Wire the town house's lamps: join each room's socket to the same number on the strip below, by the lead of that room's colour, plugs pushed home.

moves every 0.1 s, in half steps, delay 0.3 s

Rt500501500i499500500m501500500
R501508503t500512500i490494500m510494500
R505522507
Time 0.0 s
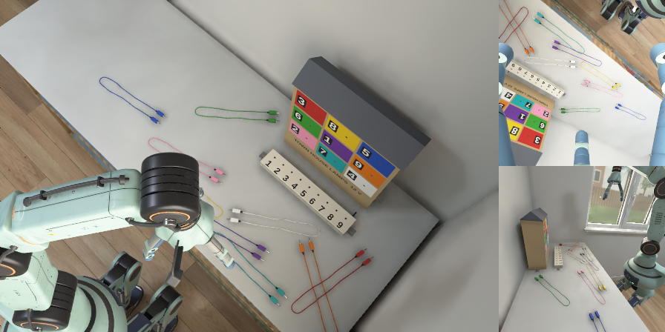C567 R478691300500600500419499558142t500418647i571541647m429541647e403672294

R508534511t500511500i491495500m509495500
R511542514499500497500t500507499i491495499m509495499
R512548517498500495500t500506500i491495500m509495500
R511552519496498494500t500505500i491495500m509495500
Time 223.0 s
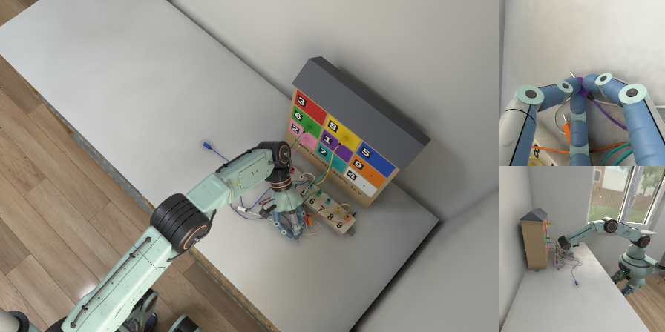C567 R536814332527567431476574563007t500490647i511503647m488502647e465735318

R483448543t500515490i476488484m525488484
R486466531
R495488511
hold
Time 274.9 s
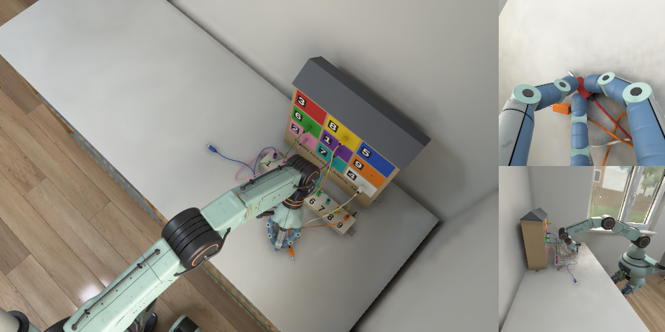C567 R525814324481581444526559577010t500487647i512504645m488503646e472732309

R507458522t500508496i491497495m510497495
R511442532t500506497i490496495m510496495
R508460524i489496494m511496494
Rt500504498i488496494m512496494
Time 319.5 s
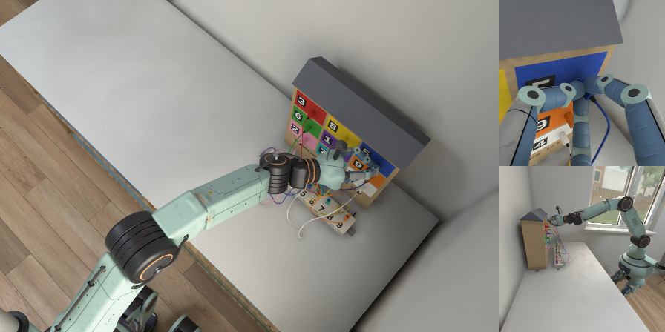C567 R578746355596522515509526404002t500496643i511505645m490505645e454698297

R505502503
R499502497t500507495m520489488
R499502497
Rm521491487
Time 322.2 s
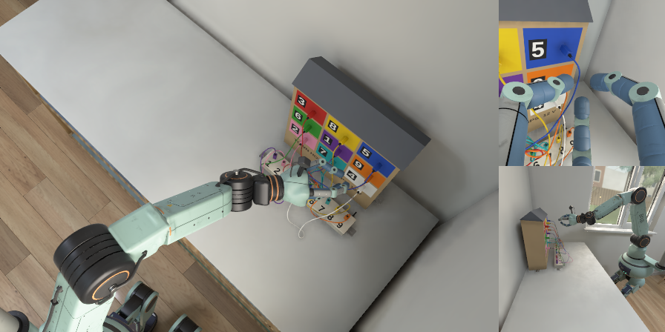C567 R554742342596522516510526404021t500481646i517509646m484509646e438683286

hold
R465496462t500493500i505504500m494504500
R431494429t500481500i515510500m484509500
R423496423i516510500m484509500
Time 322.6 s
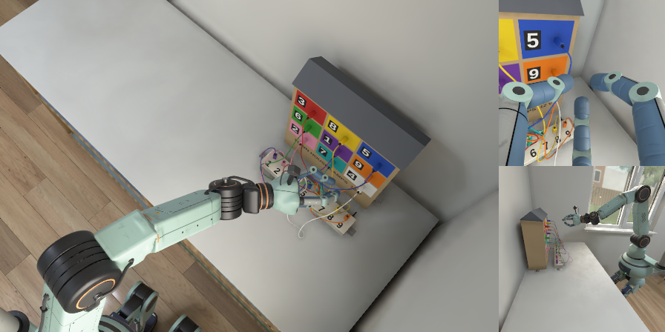C567 R550742339596522516510526404021t500481646i517509646m484509646e434680282

R431504433
R446508448i506503500
R459508461
R477506479
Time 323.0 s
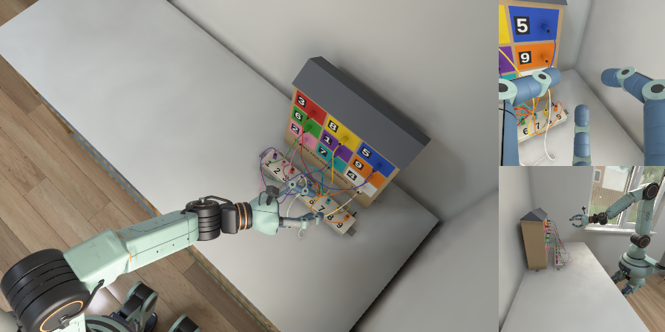C567 R537741325596522516510526404053t500465646i529517646m471517646e424674274

hold
hold
hold
hold
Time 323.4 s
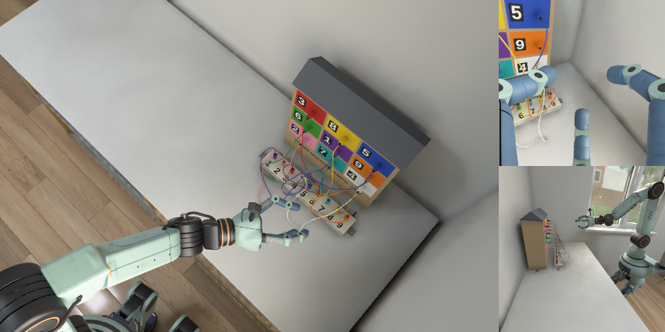C567 R529742318596522516510526404059t500462646i533519646m468519646e417672268

hold
hold
hold
hold
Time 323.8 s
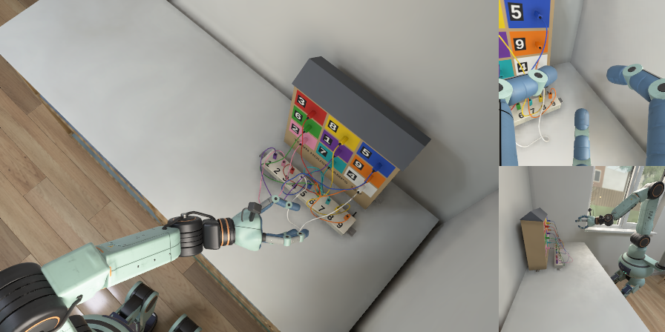C567 R530742318596522515509526404059t500462646i533519646m468519646e417672268

hold
hold
hold
hold
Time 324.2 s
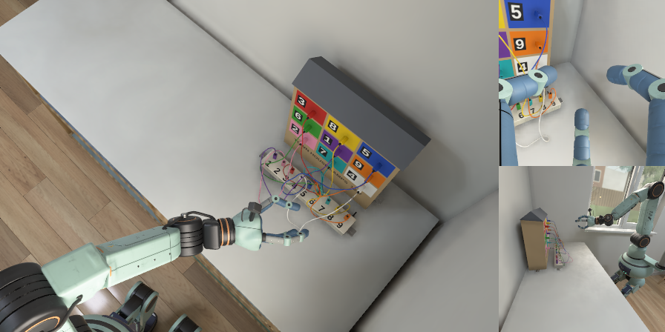C567 R530742318596522515509526404059t500462646i533519646m468519646e417672268

done
